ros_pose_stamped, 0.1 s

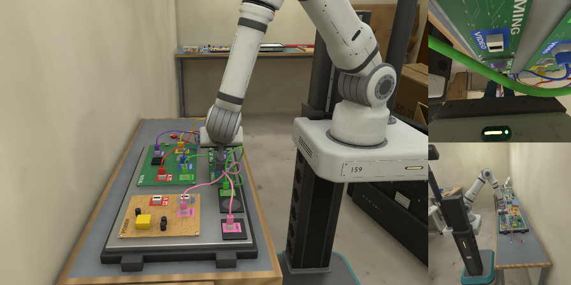R 41 -394 82, -77 2 -64, -1 -100 -1, 13. Base. Camera 873 -448 468, -91 4 -41, 5 100 -1
pose: {position: {x: 0.0406, y: -0.3942, z: 0.0823}, orientation: {x: -0.904, y: 0.004, z: 0.427, w: 0.007}}
gripper: {position: 0.0128}
base: {forward: 0.0000, left: 0.0000, turn_left: 0.000}

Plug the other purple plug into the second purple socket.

pose: {position: {x: 0.0396, y: -0.3952, z: 0.0761}, orientation: {x: -0.905, y: 0.004, z: 0.426, w: 0.006}}
gripper: {position: 0.0000}
